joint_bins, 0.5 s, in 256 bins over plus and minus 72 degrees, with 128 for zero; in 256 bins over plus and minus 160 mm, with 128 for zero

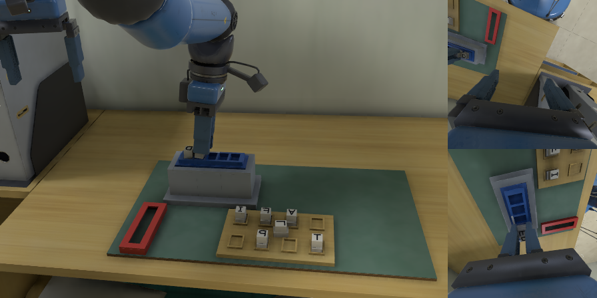R joints 15 28 48 6 -81 -97, 548 -316 108, -6 13 -99, -98 16 9, 17. L joints -33 30 72 0 -102 33, 527 -71 258, 0 0 -100, 0 100 0, 94. Torso joints 845. Camera -232 -375 518, 88 3 -48, 0 -100 -5

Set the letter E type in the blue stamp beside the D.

123 120 139 118 135 135 32 128 128 128 128 128 128 255 128
